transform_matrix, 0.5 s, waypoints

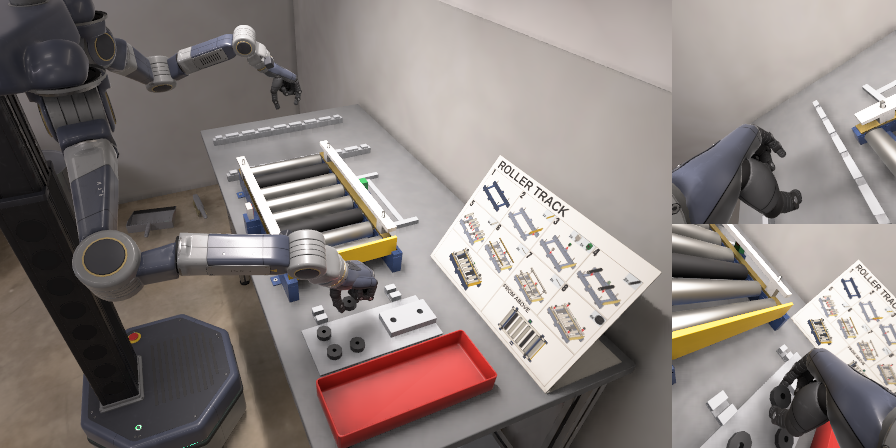R 494 -474 75, 0 0 -100, 94 34 0, 14, tips 15 24 124, 15 64 126, 7 43 67, -10 40 60, -21 40 54. L 592 297 193, -1 0 -100, -98 -17 1, 32, tips 15 -14 124, 15 -79 125, 6 -43 74, -10 -40 66, -22 -39 59. Base. Camera 233 -1084 794, 28 74 -61, 93 -36 -1
right matrix: -0.341 0.940 0.004 0.494 0.940 0.341 -0.005 -0.474 -0.006 0.002 -1.000 0.075; gripper: 0.014; thumb: 0.015 0.024 0.124; index: 0.015 0.064 0.126; middle: 0.007 0.043 0.067; ring: -0.010 0.040 0.060; little: -0.021 0.040 0.054
left matrix: 0.173 -0.985 -0.011 0.592 -0.985 -0.173 -0.003 0.297 0.001 0.011 -1.000 0.193; gripper: 0.032; thumb: 0.015 -0.014 0.124; index: 0.015 -0.079 0.125; middle: 0.006 -0.043 0.074; ring: -0.010 -0.040 0.066; little: -0.022 -0.039 0.059
base: 0.000 0.000 0.000

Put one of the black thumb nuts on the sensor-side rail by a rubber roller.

right matrix: -0.358 0.934 0.003 0.524 0.934 0.358 -0.001 -0.374 -0.002 0.003 -1.000 0.136; gripper: 0.000; thumb: 0.016 0.037 0.122; index: 0.016 0.053 0.123; middle: 0.007 0.044 0.063; ring: -0.010 0.042 0.057; little: -0.021 0.040 0.052
left matrix: 0.173 -0.985 -0.010 0.592 -0.985 -0.173 -0.003 0.298 0.002 0.011 -1.000 0.193; little: -0.021 -0.039 0.059
